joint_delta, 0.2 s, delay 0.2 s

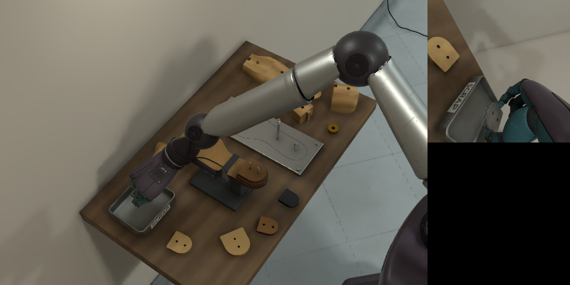R joints 7 55 37 80 14 16 -108, 683 252 74, 55 -1 -84, 0 100 -1, 26, tips 15 18 124, 15 75 125, 6 45 63, -10 42 56, -22 42 51. Torso joints 631. Camera 115 662 1158, 38 -45 -80, -81 -59 -5

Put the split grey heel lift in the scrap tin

R503579515478479457468485t501517497i502483496m500500500r500500500l500500500
